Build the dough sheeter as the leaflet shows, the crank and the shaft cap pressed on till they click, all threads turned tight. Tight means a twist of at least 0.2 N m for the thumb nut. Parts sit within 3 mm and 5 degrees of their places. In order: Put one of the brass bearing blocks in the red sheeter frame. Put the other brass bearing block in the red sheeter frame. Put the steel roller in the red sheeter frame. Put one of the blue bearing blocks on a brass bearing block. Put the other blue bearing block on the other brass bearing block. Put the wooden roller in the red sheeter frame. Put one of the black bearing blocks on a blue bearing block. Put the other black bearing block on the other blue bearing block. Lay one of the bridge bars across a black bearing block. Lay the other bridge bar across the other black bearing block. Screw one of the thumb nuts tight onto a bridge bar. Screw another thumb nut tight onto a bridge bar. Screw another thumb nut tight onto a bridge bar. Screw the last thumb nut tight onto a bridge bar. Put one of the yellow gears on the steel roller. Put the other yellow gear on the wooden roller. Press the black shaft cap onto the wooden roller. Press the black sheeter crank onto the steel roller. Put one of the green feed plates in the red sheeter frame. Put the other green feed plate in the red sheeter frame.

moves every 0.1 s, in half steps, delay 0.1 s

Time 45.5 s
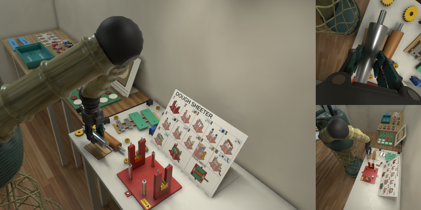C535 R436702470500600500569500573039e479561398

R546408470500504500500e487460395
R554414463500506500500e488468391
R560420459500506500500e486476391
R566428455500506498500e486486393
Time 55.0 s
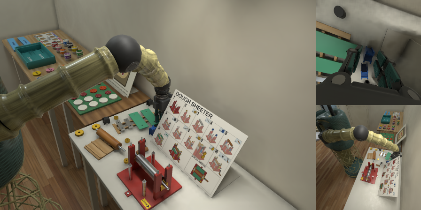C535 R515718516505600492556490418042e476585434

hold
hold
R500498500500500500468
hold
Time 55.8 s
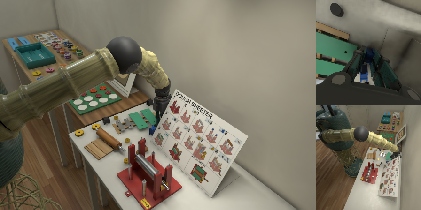C535 R515719516505600492556490417022e476586434

R500482504e502494492
R501462510
R507438522
R510424533
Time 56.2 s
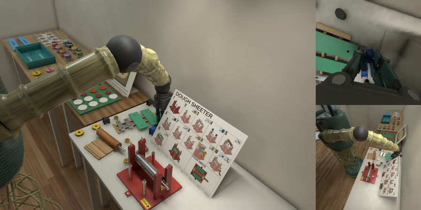C535 R515713517505600492556491417022e476585433

R503420522
R490426499e489452479
R472430466e492434458
R455432438500498500500e489416439
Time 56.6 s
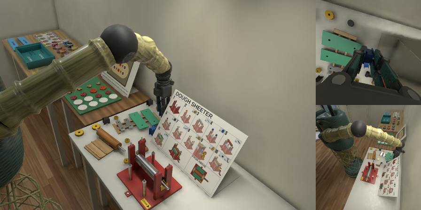C535 R513696518506600492556490417022e473572429

R446440423
R442448417500498502500
R446456413
R449458407498498502500e482430423
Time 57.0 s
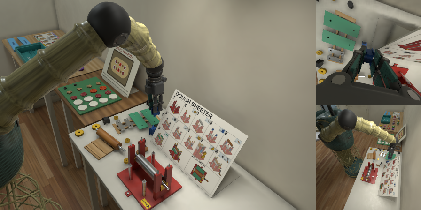C535 R503685504506600493557491418022e470558418

R457460402e484438417
R467462396498498502500e485444413
R481466395e485452409
R490468393498498502500e485458405
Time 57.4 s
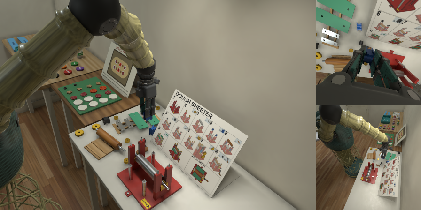C535 R495677482506600493558491419022e466543401

R500470392498498500500e487466403
R510472392500498500500
R518476391
R526478393498498500500e491488401
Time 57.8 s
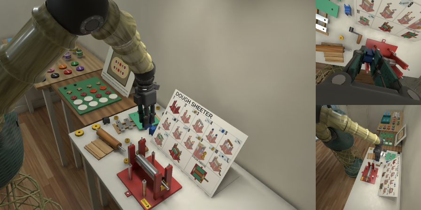C535 R496670459506600494559491420022e463536380

R532480396498496500500
R536482394
R538486394498498500500e489504405
R538490396e489510405
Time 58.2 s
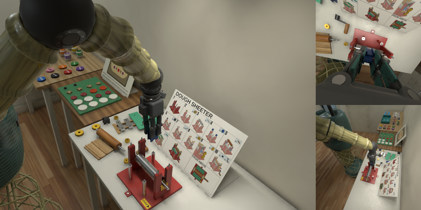C535 R502666437506600494561491421022e460534358

R540502396e491514411
R537514400e494518424
R528534419
R519548443
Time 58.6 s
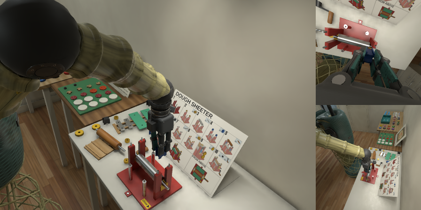C535 R510668415506600493561491421022e458537338

R509546472
R504532494
R500516500
R498506500
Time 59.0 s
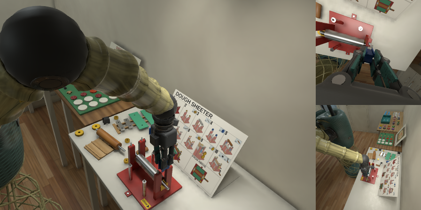C535 R512676409506600492561490421022e461540336

hold
hold
hold
hold
hold
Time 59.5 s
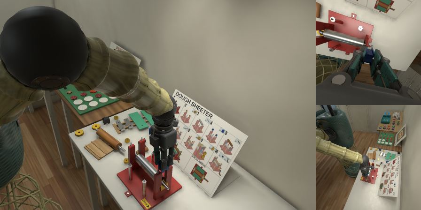C535 R512677409506600492561490421022e461540336

R500498502
R500498504
hold
hold
hold
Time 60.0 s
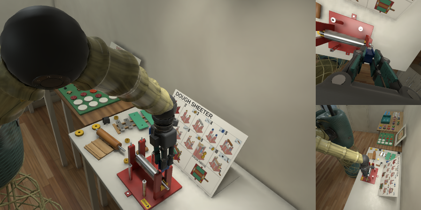C535 R512676410506600492561490421022e461540337

R500502500504498502500
R500504500506498504500
R500508500506500506500
R500512500506500504500e511524479
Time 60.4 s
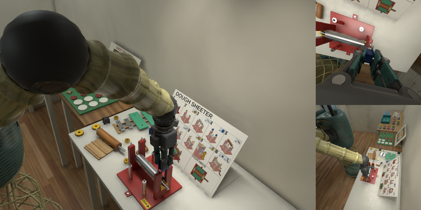C535 R512677410505600495562493422022e462542335

R500514502504500502500
R500512500
hold
R498502502
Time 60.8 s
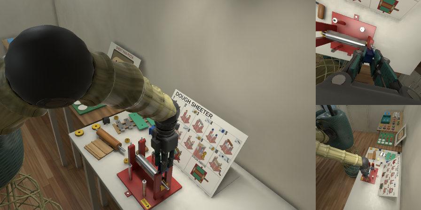C535 R513680409503600497562496421022e463545332

hold
hold
R498514500
R498532500
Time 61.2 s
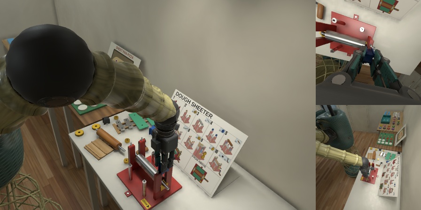C535 R513680410503600497562496421022e464545332

R498552500
R498564500e531530524
R498562500e531532522
R498548500
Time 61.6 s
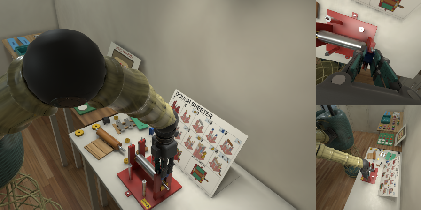C535 R513690410503600497562496421022e468549336

R498530500
R498518500
R498508500
hold
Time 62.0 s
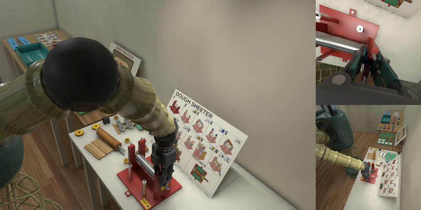C535 R513698410503600497562496421022e472552340

hold
R498500500500500500510
hold
hold
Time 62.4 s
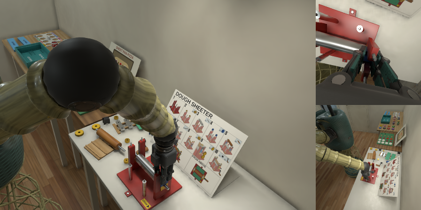C535 R513698409503600497562496421029e472552340

hold
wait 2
R498488500
R498474502
R498448502e479482477
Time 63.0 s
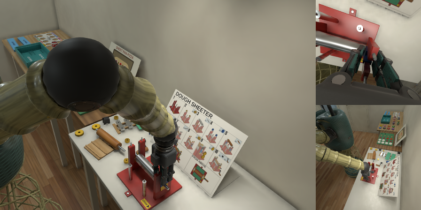C535 R513697409503600497562496421032e471552339

R498420504e466472466
R500406508e462466468
R499408514e465468480
R503434524
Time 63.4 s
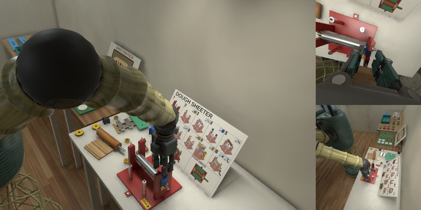C535 R512682410503600498562496421032e465546333

R508472536
R505502554498498502500
R496522580498494500500e530508574
R487528597500494500503
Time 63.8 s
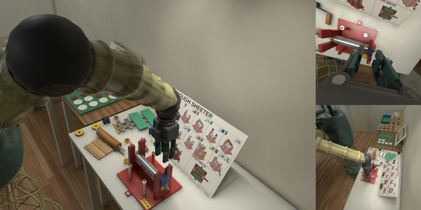C535 R513674418502600497562496422032e464543338

R480528605500494500500
R476524607500494500504e527508598
R476524607502494498500e523512591
R474522607502492498500e517514593
